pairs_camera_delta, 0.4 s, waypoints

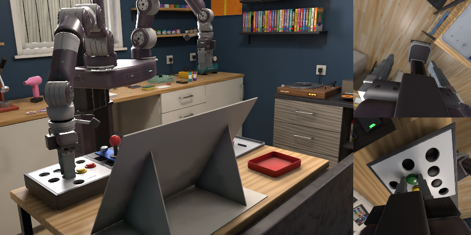R -306 153 968, 3 97 25, -55 -19 81, 32. L 136 -244 1612, 3 97 26, -39 25 -89, 94. Base. Camera 1263, -3 -97 -25

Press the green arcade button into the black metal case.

R: position x=+0 y=-4 z=-1 rotation rx=+0.1 ry=+0.0 rz=+0.0 grip=+15 | L: position x=+0 y=+0 z=+2 rotation rx=-0.1 ry=+0.0 rz=+0.0 | base forward=+0 left=+0 turn_left=+0.0
